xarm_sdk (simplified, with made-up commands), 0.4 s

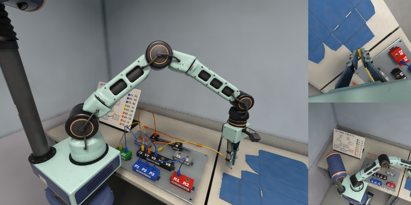R 351 -510 134, -4 -8 -100, -90 43 0, 14. Base. Camera -251 -463 617, 80 46 -39, 51 -86 2
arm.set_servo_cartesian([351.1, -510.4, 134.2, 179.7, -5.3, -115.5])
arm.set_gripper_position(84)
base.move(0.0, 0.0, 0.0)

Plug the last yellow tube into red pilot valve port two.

arm.set_servo_cartesian([269.7, -426.5, 130.4, 180.2, 22.4, -117.6])
arm.set_gripper_position(41)
base.move(-0.1, 0.1, 0.0)
